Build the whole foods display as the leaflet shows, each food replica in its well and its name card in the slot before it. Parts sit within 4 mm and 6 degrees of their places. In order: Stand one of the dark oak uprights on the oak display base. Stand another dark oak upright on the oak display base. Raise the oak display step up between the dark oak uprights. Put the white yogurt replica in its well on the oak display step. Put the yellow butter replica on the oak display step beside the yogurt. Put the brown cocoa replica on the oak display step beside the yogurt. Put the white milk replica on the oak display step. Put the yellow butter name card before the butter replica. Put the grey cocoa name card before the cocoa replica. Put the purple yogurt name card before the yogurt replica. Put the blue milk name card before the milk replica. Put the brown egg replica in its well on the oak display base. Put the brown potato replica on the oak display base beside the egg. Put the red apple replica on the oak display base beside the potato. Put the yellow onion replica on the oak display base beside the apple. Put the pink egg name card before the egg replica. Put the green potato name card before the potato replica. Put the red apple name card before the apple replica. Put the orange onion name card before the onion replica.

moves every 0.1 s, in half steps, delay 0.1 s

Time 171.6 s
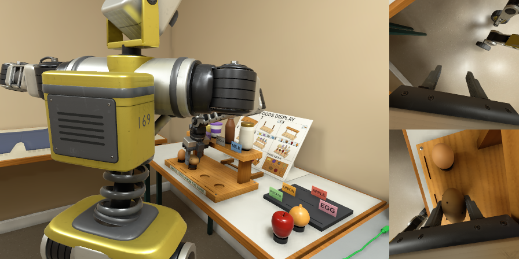C514 R500602510486597522584500554049e545521442 L415581486500600500489500401059e354508451

R499514502
R498512499
R498512499
R500512500
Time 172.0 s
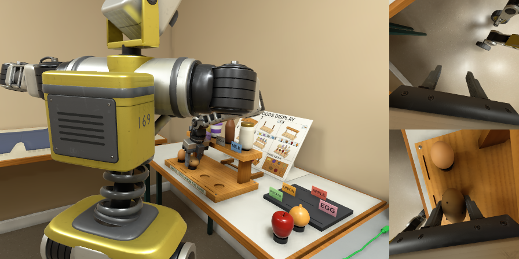C514 R499604510486596522584500554049e544523442 L415581486500600500489500401059e354508451

R500508500
hold
hold
R500502500500500500517
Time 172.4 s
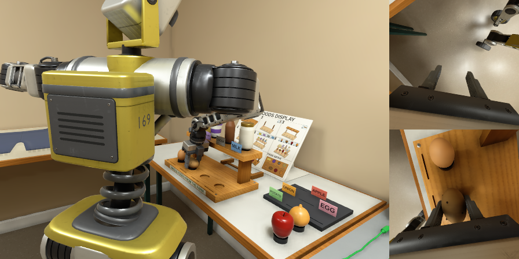C514 R499605510486596522584500555049e544524442 L415581486500600500489500401059e354508451

hold
hold
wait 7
R502476494
R507452488
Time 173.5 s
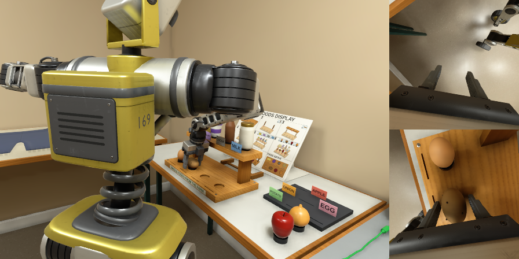C514 R499606510486596522584500555066e544524442 L415581486500600500489500401059e354508451

R512442479
R513446466498500499500
R519448443494504498500
R525448417493508497500
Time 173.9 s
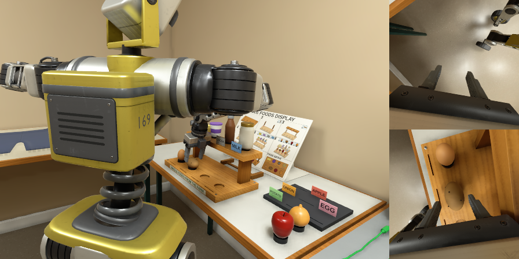C514 R501595506486596523584500554066e551516441 L415581486500600500489500401059e354508451

R530452402489512494500
R530454396488514493500e555446463
R531458394486514493500e549446461
R531458394483514494500
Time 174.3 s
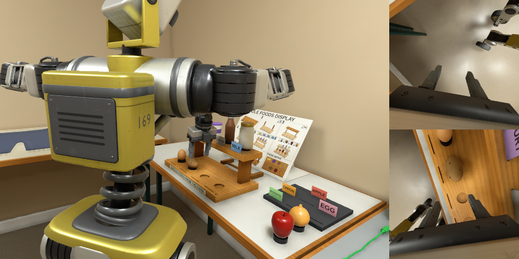C514 R507584487491598517588500548066e564505434 L415581486500600500489500401059e354508451

R536464394483516494500
R540466393485516494500
R544472393483514494500
R550478395483514494500
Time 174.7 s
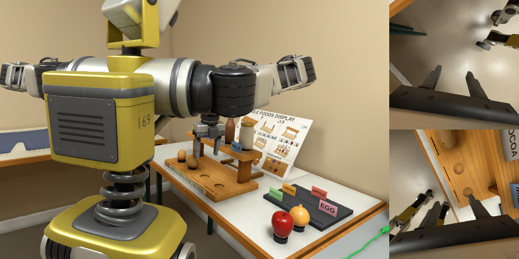C514 R514576464497600508593500538066e574497424 L415581486500600500489500401059e354508451

R558486398483516494500
R563494400484516496500
R571502403484516496500e547502409
R576510407482516496500
